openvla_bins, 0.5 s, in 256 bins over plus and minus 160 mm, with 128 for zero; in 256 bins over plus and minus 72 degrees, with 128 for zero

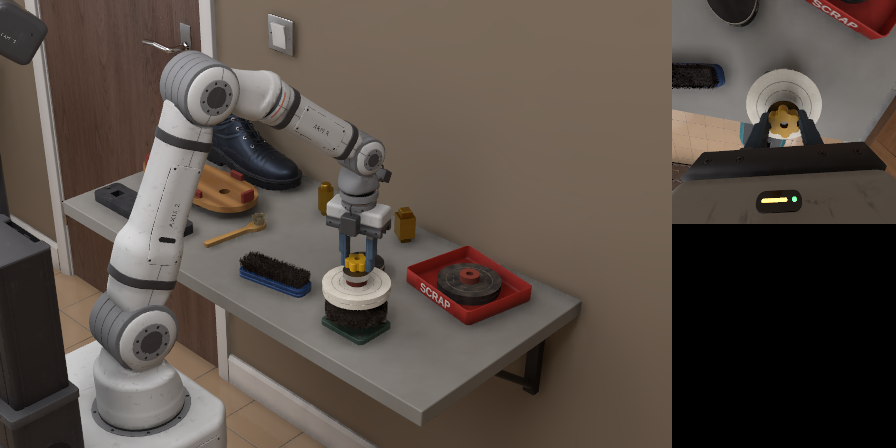R 40 70 1999, -1 87 48, 89 23 -39, 40. Base. Camera 1169, 1 -88 -48

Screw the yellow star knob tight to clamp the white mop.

128 128 128 127 211 173 70 128 128 128
